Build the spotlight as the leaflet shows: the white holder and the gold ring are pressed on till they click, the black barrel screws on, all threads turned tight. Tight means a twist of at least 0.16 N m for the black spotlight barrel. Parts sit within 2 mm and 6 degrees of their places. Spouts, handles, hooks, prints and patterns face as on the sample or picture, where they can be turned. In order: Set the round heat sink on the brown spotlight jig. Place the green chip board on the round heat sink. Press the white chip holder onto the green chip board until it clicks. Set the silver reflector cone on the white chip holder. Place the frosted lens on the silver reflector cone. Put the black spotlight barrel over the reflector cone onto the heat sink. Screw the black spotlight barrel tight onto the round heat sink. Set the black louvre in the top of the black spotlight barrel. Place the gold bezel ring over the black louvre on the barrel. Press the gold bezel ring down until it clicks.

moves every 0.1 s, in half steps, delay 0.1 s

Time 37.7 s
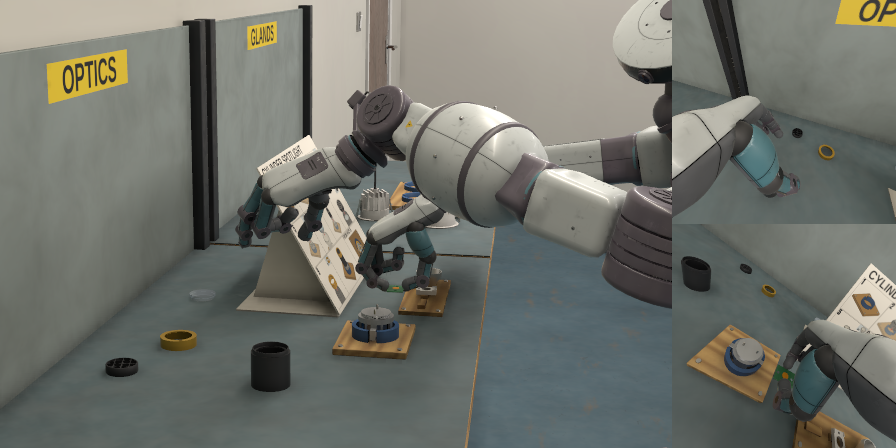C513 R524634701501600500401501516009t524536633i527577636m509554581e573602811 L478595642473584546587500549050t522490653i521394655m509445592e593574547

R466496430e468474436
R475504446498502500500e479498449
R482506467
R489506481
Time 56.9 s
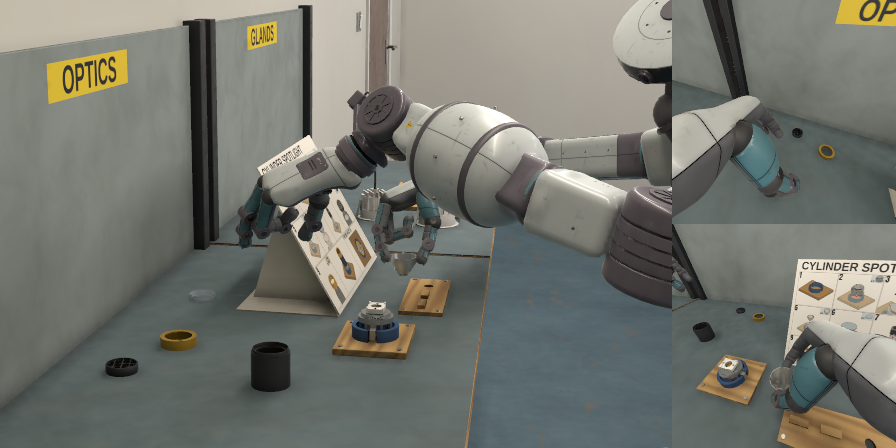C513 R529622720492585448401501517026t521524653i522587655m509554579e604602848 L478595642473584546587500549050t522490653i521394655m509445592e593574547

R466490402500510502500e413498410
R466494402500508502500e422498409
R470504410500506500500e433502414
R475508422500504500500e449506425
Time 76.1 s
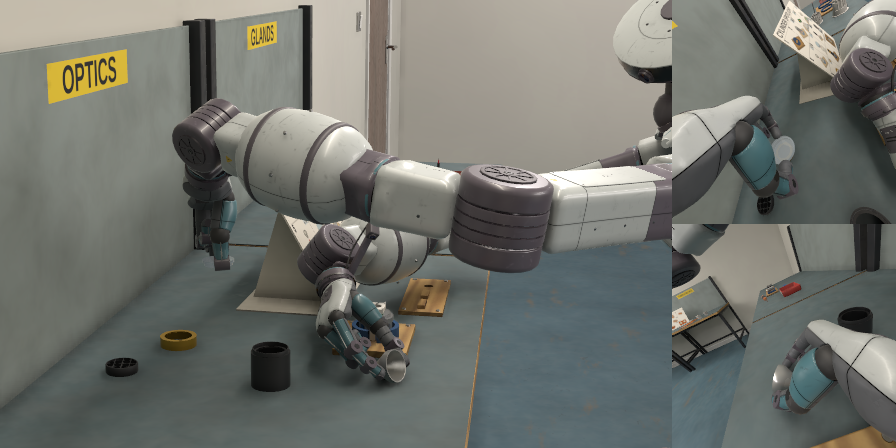C513 R520644641566558453442500419030t520523653i522589655m509556579e567620779 L454613660500600499527499404027t525474633i525409634m509444579e552573580

Rt500493500i499508500m500499504
Rt500491500i499512500m500498508
Rt501492500i500511500m500498509
Rt501496500i500507500m500499509
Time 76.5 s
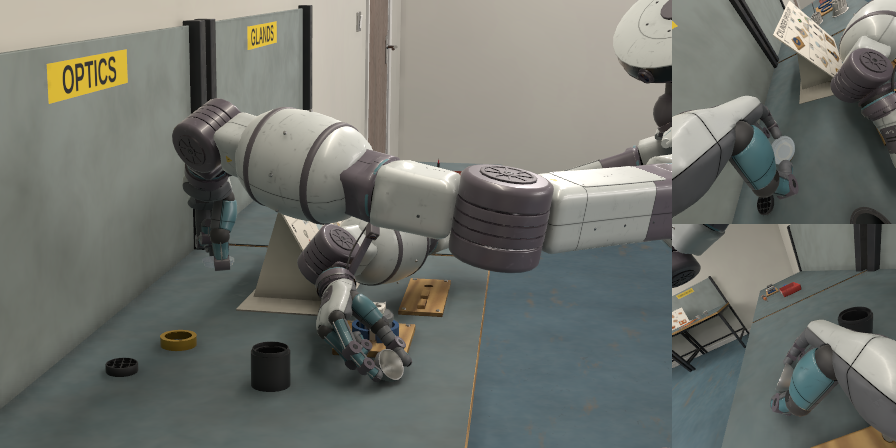C513 R520644641566558453442500419040t520516653i521598655m509554584e567620779 L454613660500600499527499404027t525474633i525409634m509444579e552573580

Rm499500506
Rm499501504
Rm500501502
hold
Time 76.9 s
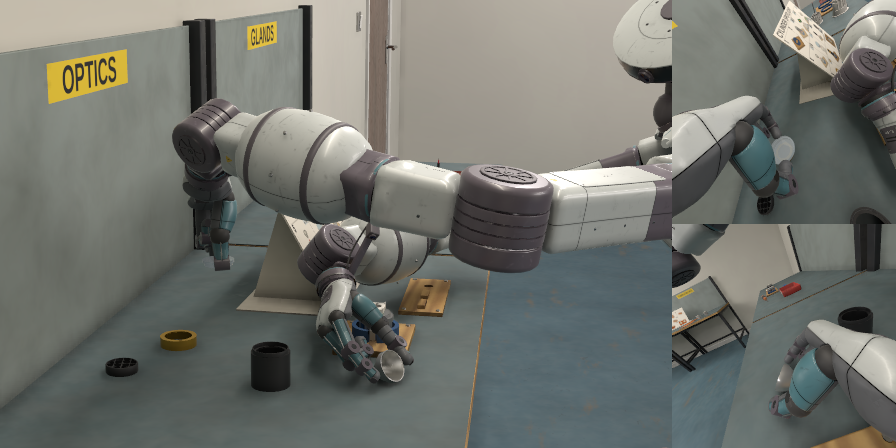C513 R520644641566558453442500419045t521513653i521603655m508554592e567620779 L454613660500600499527499404027t525474633i525409634m509444579e552573580

Rm500500501
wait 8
R500498500502500502500
R500498500506500506500
R502496498509500515500
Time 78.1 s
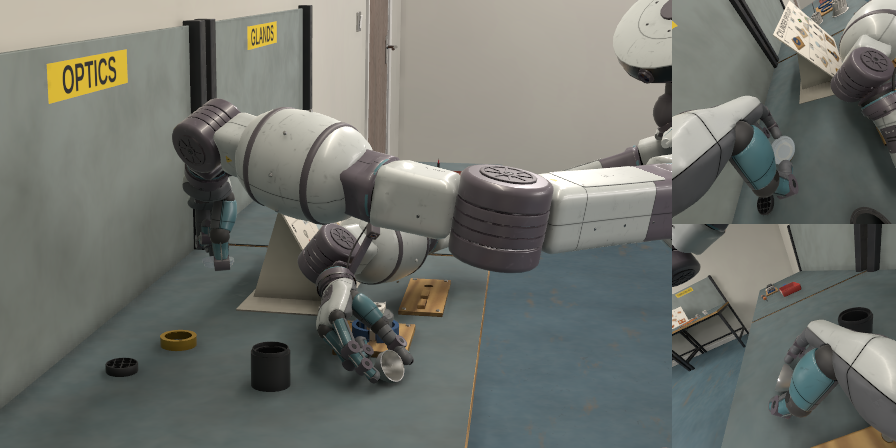C513 R520644641565560453442500419045t521513653i521603655m508554593e567619779 L453613660500600499527499404027t525474633i525409634m509444579e552574580

R504494498513502521500
R506492496518502525500e483434515
R506492496522502529500e481420513
R506494494522502531500e483416509
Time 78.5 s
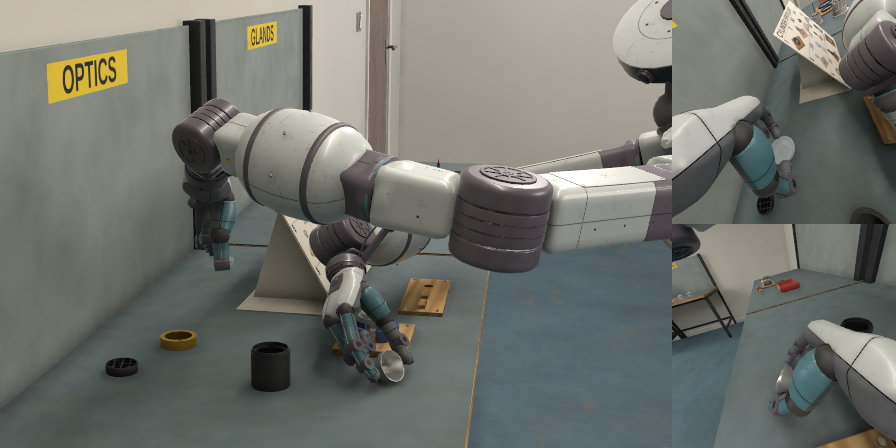C513 R520643641554574460441500419045t521513653i521603655m508554593e564610782 L453613660500600499527499404027t525474633i525409634m509444579e552574580

R506494494522502529500
R506494494522502529500
R506496494522502531500
R506496496524504532500
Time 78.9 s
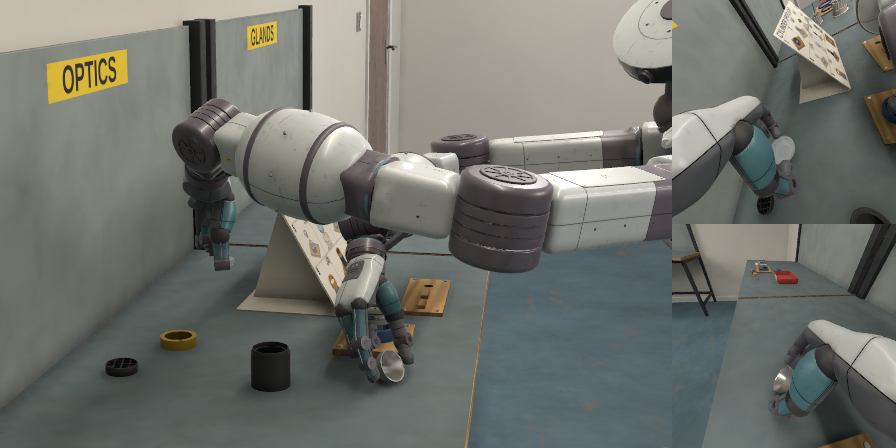C513 R520643640534590474440500420045t521513653i521603655m508554593e561592782 L454613660500600499527499404027t525474633i525409634m509444579e552574580

R506496496524504530500e493452480
R508496495522502529500e495494480
R508498493522502529500e496514476
R506498494524502530500e496506472
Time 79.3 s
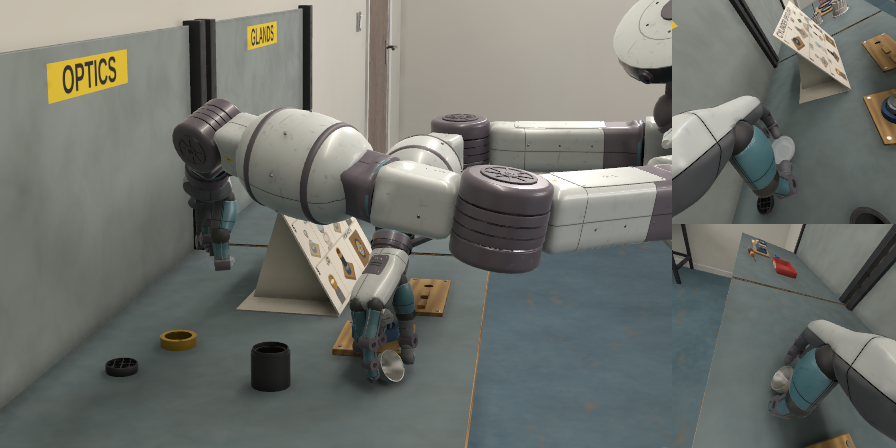C513 R521643640513599489438499421045t521513653i521603655m508554593e560582779 L454613660500600499527499404027t525474633i525409634m509444579e552574580

R506498492524502530500
R508500493524502532500e494492464
R508500493524502532500e494506462
R506504494524502530500e495518456
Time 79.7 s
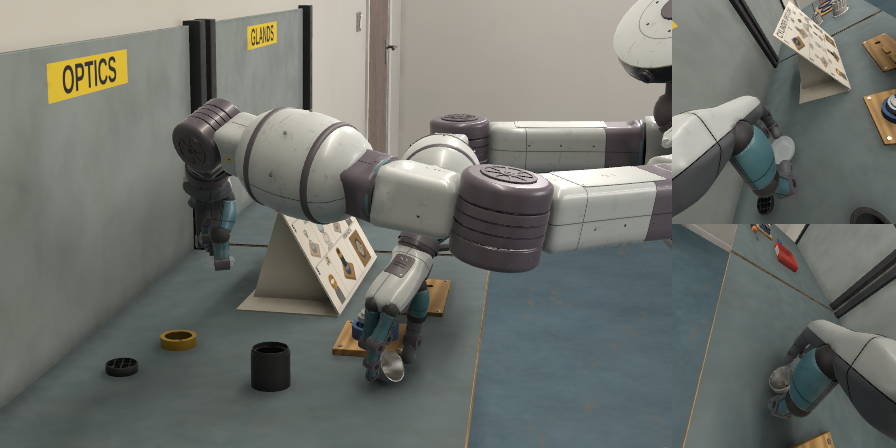C513 R522643639490599507437499422045t521513653i521603655m508554593e559581772 L454613660500600499527499404027t525474633i525409634m509444579e552573580

R506502494524502528500e497528456
R506504494522502525500e499530458
R506504496519502521500
R504504496513502515500e500508474
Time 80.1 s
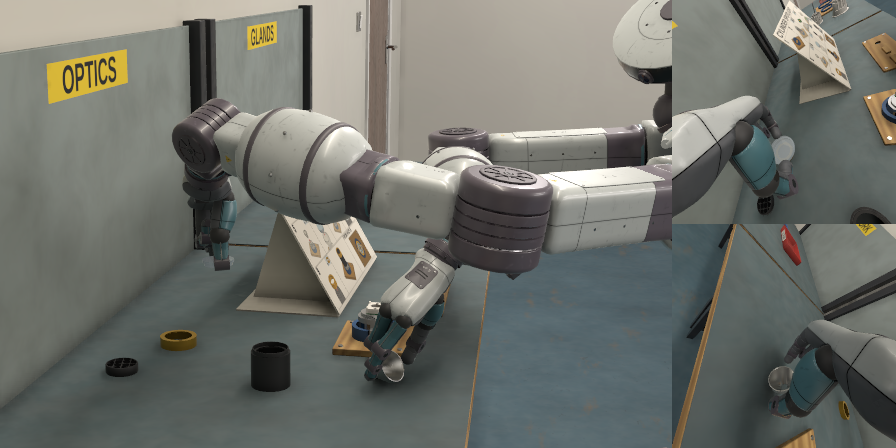C513 R522643639471593523436499423045t521513653i521603655m508554593e558586763 L453613660500600499527499404027t525474633i525409634m509444579e552574580

R502504498509502509500e501516484
R502502500506500504500
R500500500502500502500
hold
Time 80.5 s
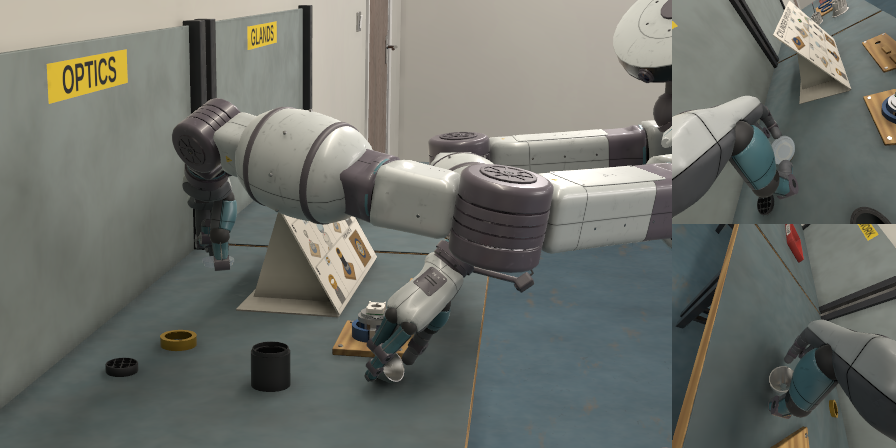C513 R522643639465589529436500423045t521513653i521603655m508554593e558588759 L453613660500600499527499404027t525474633i525409634m509444579e552573580

hold
R500502502t500502500i500499500
R502502502t500505500i500495500
Rt500505500
Rt500505500i500495500
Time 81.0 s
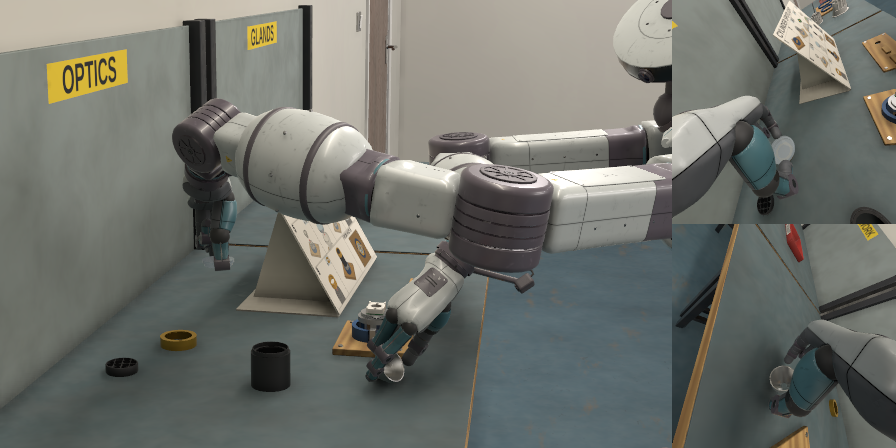C513 R523643639465589529436500423042t522515653i521600655m508554593e558588759 L453613660500600499527499404027t525474633i525409634m509444579e552573580

Rt500504500i500495500
Rt500504500i500495500
Rt500504500i500495500
Ri501495500
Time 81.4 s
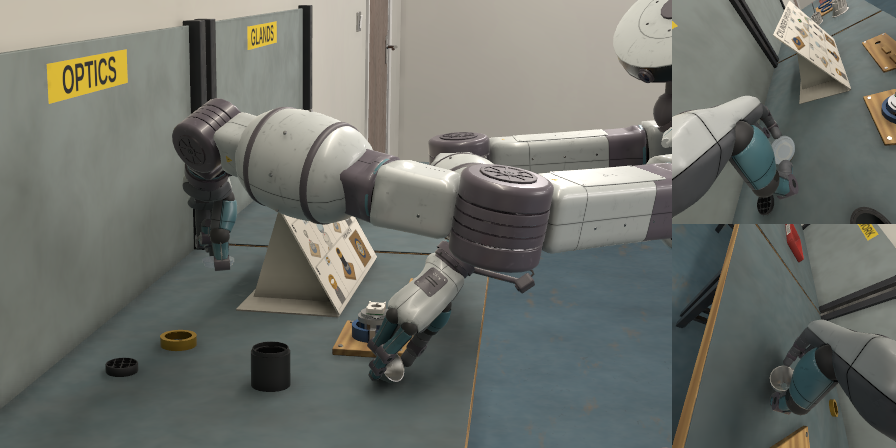C513 R523643639465589529436500423034t522520653i522595655m508554593e558588759 L454613660500600499527499404027t525474633i525409634m509444579e552573580

Rt500504500i501494500
Rt500504500i501494500
Rt500504500i500494500
Rt500501500i500497500 Li500505500
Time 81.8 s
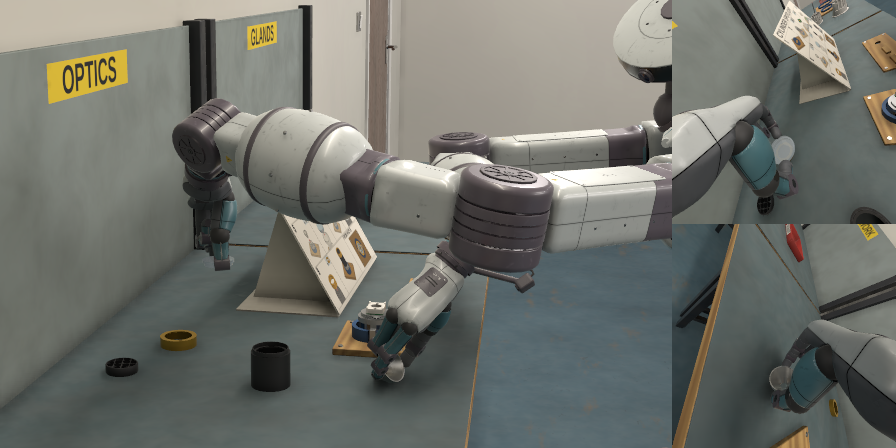C513 R523643639465589529436500423028t521523653i523590655m508554593e558588759 L454613660500600499527499404027t525474633i525409634m509444579e552573580

Rt500505499i500494498m500500498
R500492500t501509499i501491498m500499496
R500478500
R498462504494506494500t501510499i501491499m500500496
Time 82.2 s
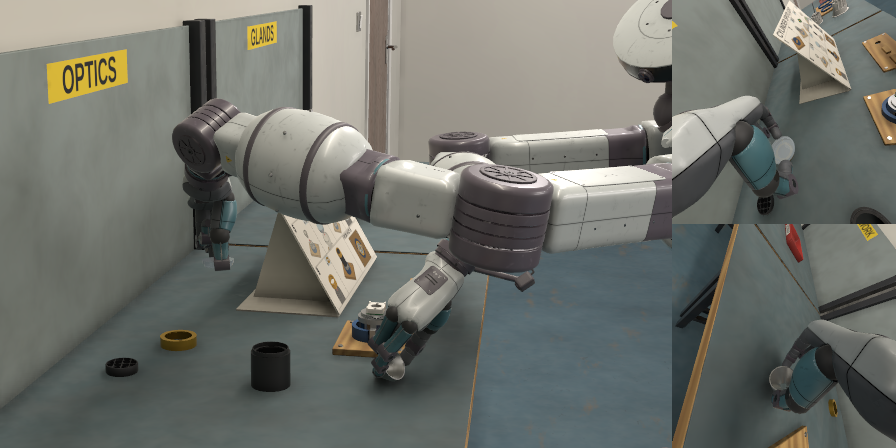C513 R523642639465589529436500423027t521524653i522588654m508554590e558588759 L453613660500600499527499404027t525474633i524409636m509444579e552573580

R495452512489510487500m500500496
R493446524485516483500m500500496e500482532
R492446534481520479500m500500496e501452546
R491450542477520479500e504436560
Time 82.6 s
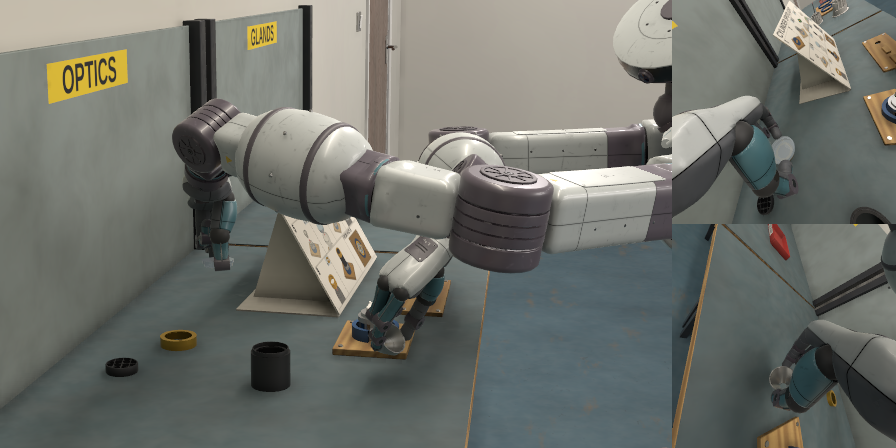C513 R522632642477595523429500430026t521524653i522588655m508554585e558585763 L453613660500600499527499404027t525474633i524409636m509444579e552574580

R491458548475520478500m500500496e508452567
R491468552475522478500e512464571
R491474552473522480500m500500497e514482571
R491478552473522482500m500501498e515508573
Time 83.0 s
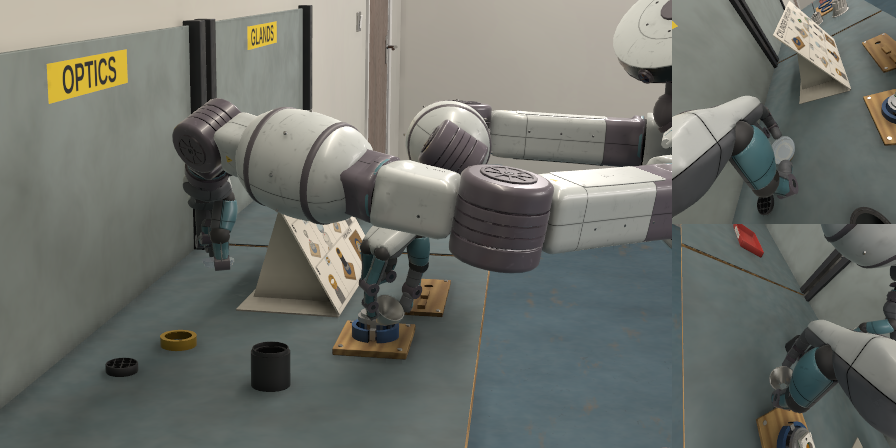C513 R521623652495600507418500442026t521524653i522588655m508554581e560574777 L454613660500600499527499404027t525474633i524409636m509444579e552574580

R491482554473520482500e518530571
R491484556473520484500m500502498e521540573
R492488558471522484500e525544576
R492494558471522486500
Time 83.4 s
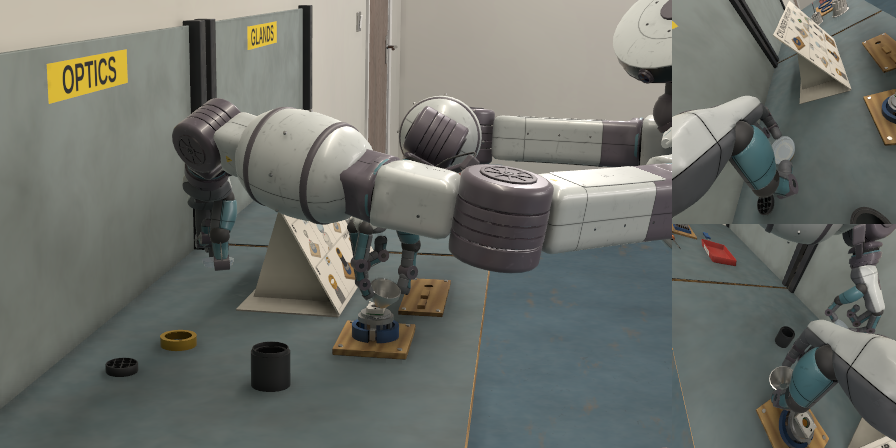C513 R519619663507599486410500456027t521524653i522588655m508556579e564579793 L454613660500600499527499404027t525474633i524409636m509444579e552573580

R490496560471520488500
R492500564471520488500e540572571
R494504566471522490500e546578571
R494514564472520492500e548566565
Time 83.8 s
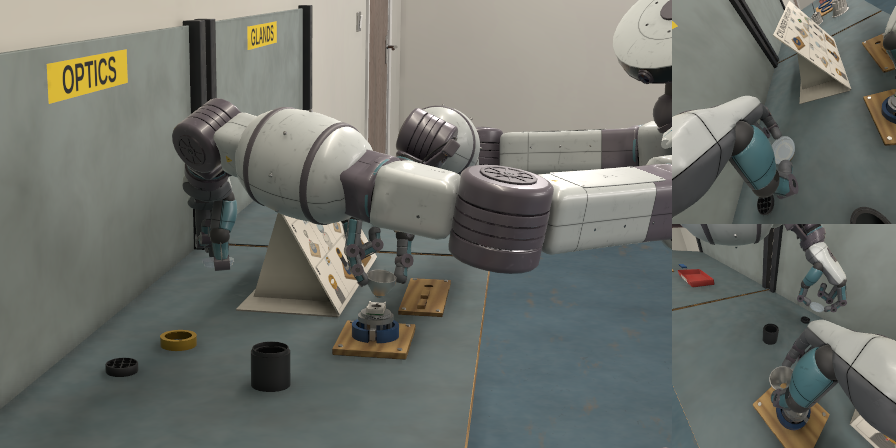C513 R518618675511592462404500472027t521524653i522588655m508556578e571592810 L454613660500600499527499404027t525474633i524409636m509444579e552574580

R494520556476516495500
R496522538482512497500
R499522518488508497500
R500514506
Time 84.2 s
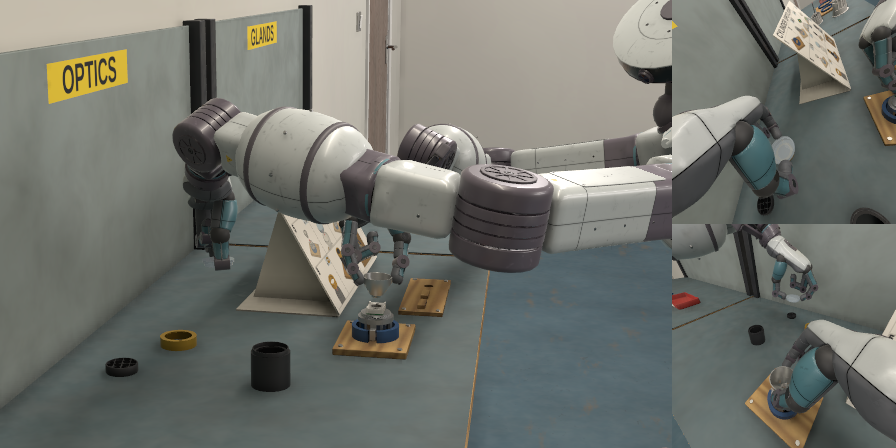C513 R517622685509584447402500483027t521524653i522588655m508556578e581605822 L454613661500600499527499404027t525474633i524409636m509444579e552574580

hold
hold
hold
R500504500
R500510498
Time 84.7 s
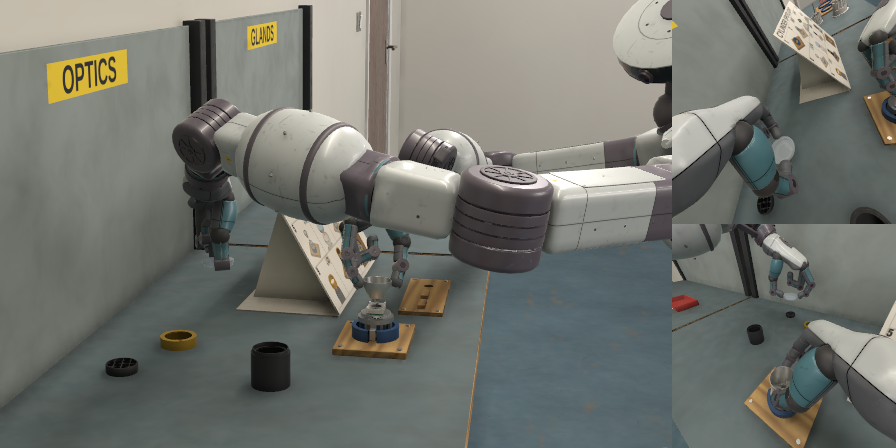C513 R517623686509584446401500483027t521524653i522588655m508556578e582607823 L454613660500600499527499404027t525474633i524409636m509444579e552574580

R500512498
R500512500
R500512500
R500510500
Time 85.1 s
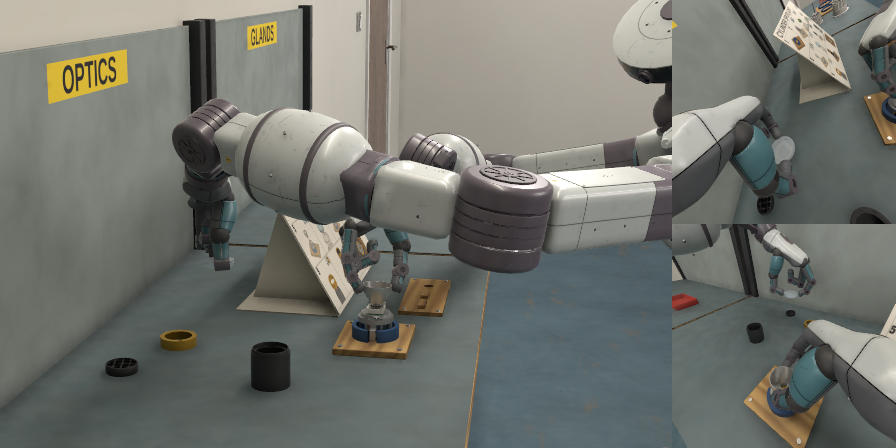C513 R517625685509584446401500483027t521524653i522588655m508556578e583608823 L453613660500600499527499404027t525474633i524409636m509444579e552574580

R500506500
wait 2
Rt500505499i501495499
Rt499500500i500499500
Rt500499500i500501500
Rt500499500
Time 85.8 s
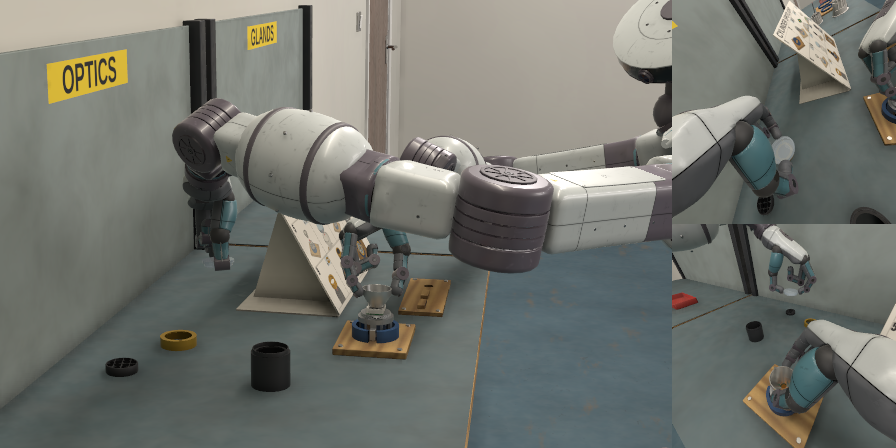C513 R517627685509584446401500483028t522524653i522588655m508556578e583609823 L454613660500600499527499404027t525474633i524409636m509444579e552574580

Rt500499500i500501500
Rt500499500i500501500
Rt500495500i499505500m500500501 Li501506498
Rt500492500i499511500m500499506
